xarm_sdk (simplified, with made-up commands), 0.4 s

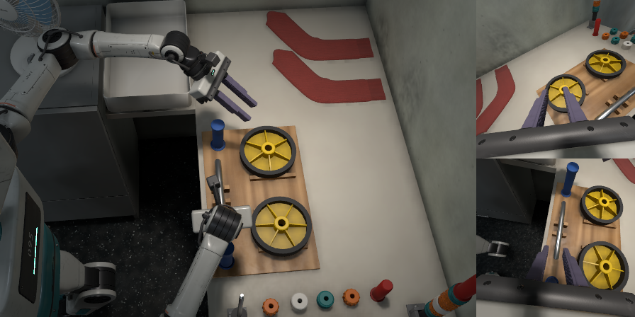R 533 110 120, 2 46 -89, 100 -2 1, 33. L 638 373 175, 67 -32 -67, -48 -87 -6, 36. Base. Camera 478 -386 1303, 9 48 -87, 99 -13 3
right.set_servo_cartesian([532.5, 110.2, 119.5, 179.2, -27.2, 89.2])
right.set_gripper_position(220)
left.set_servo_cartesian([637.7, 373.5, 174.8, -174.8, -47.9, -32.8])
left.set_gripper_position(236)
base.move(0.0, 0.0, 0.0)

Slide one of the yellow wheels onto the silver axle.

right.set_servo_cartesian([543.5, 125.9, 87.8, 179.9, -26.1, 88.1])
left.set_servo_cartesian([684.8, 407.6, 100.4, -179.4, -48.2, -32.4])
base.move(-0.2, 0.0, 0.0)
